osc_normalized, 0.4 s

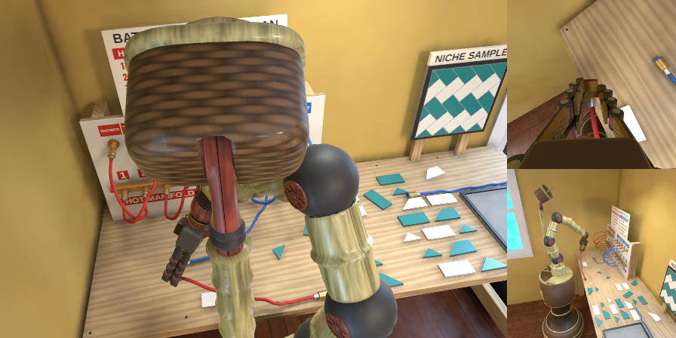R 400 240 165, 2 47 -88, 77 -57 -29, 22. Base. Camera -318 268 1057, 73 -27 -62, -37 -93 -3

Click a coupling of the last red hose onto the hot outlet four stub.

[0.393, -0.449, 0.217, 0.231, 0.175, -0.695, 1.00, 0.000, 0.000, 0.000]
